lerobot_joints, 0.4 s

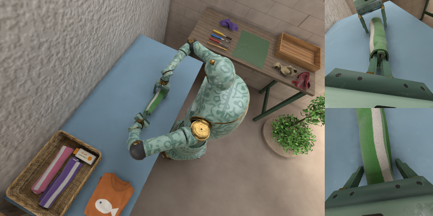R joints 88 38 -108 113 -118 56 -28, 413 -67 20, -1 41 -91, 100 0 -1, 91. L joints 103 47 -145 102 15 40 173, 421 137 37, 0 -89 -45, -86 23 -45, 11. Torso joints 277. Base. Camera 232 576 1148, 9 -43 -90, -90 -43 12
{"right_j1.pos": 88.3, "right_j2.pos": 37.9, "right_j3.pos": -107.8, "right_j4.pos": 112.7, "right_j5.pos": -117.6, "right_j6.pos": 55.7, "right_j7.pos": -28.4, "right_grip.pos": 83, "left_j1.pos": 102.9, "left_j2.pos": 46.6, "left_j3.pos": -145.3, "left_j4.pos": 101.5, "left_j5.pos": 14.6, "left_j6.pos": 39.6, "left_j7.pos": 172.9, "left_grip.pos": 10, "t1.pos": 276.7, "forward.pos": 0.0, "left.pos": 0.0, "turn_left.pos": 0.0}

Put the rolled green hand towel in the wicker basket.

{"right_j1.pos": 88.3, "right_j2.pos": 37.9, "right_j3.pos": -107.8, "right_j4.pos": 112.7, "right_j5.pos": -117.4, "right_j6.pos": 55.8, "right_j7.pos": -28.5, "right_grip.pos": 73, "left_j1.pos": 103.1, "left_j2.pos": 46.4, "left_j3.pos": -145.5, "left_j4.pos": 101.4, "left_j5.pos": 14.5, "left_j6.pos": 39.7, "left_j7.pos": 173.2, "left_grip.pos": 6, "t1.pos": 276.7, "forward.pos": 0.0, "left.pos": 0.0, "turn_left.pos": 0.0}
